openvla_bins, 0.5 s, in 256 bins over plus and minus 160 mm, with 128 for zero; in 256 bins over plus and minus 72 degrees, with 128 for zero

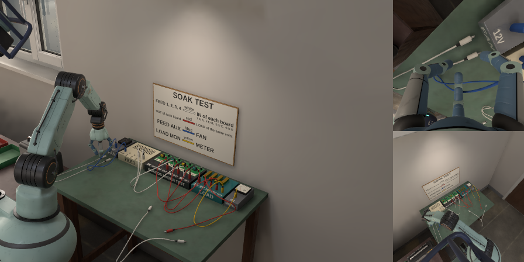R -492 114 2133, -3 89 45, 97 13 -19, 46, tips 0 -21 146, 47 27 147, -16 9 147. Base. Camera 1131, 3 -89 -45

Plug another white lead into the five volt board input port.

133 130 125 128 128 128 84 128 128 128 128 128 128 128 128 128 128 128 128
